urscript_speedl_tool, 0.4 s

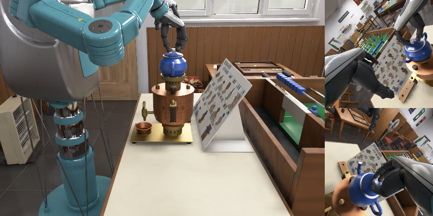R 38 164 935, 1 100 5, 88 -3 47, 20, tips 15 29 124, 24 65 125, 6 64 124. L 25 103 1109, 8 100 -3, -92 9 39, 61, tips 15 5 124, 15 -98 125, 6 -43 74. Base. Camera 529, 0 40 92, 100 1 0

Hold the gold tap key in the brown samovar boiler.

speedl(in_tool([0.000, 0.000, -0.005, 0.00, 0.00, 0.00]), a=5) # right
rq_move(185) # right
set_thumb([0.000, 0.000, 0.000]) # right
set_index([0.000, 0.000, 0.000]) # right
set_middle([0.000, 0.003, -0.001]) # right
speedl(in_tool([0.000, 0.000, 0.000, 0.00, 0.00, 0.00]), a=5) # left
rq_move(93) # left
set_thumb([0.000, 0.000, 0.000]) # left
set_index([0.000, 0.000, 0.000]) # left
set_middle([0.000, 0.000, 0.000]) # left
set_base([0.000, 0.000, 0.000])
